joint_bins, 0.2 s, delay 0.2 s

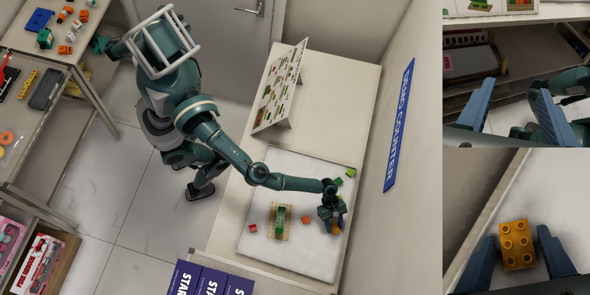R joints 45 65 -52 41 -141 64 84, 386 -795 23, -9 -65 -76, -99 13 0, 46. L joints -44 31 45 137 -68 87 -69, 220 249 144, 23 -85 -47, -97 -26 0, 46. Torso joints 384. Base. Camera -132 -941 1741, 14 37 -92, 89 -45 -5

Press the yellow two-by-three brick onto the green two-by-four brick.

128 128 128 129 128 128 128 13 128 128 128 128 128 128 128 107 128 128 128 128
